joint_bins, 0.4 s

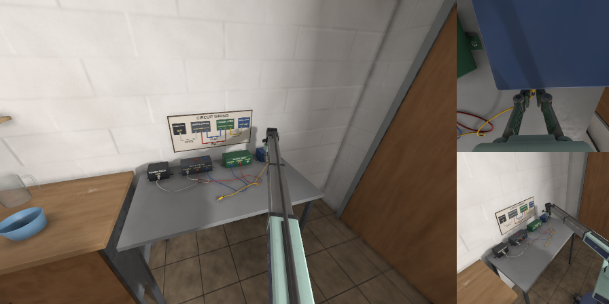R joints 27 97 261 271 0 -96 -27, 933 -448 883, 2 0 -100, 0 -100 0, 10. Torso joints 503. Base. Camera 42 144 1519, 84 -25 -49, -29 -96 0

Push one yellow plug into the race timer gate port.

127 128 132 132 128 128 129 0 128 128 128 128
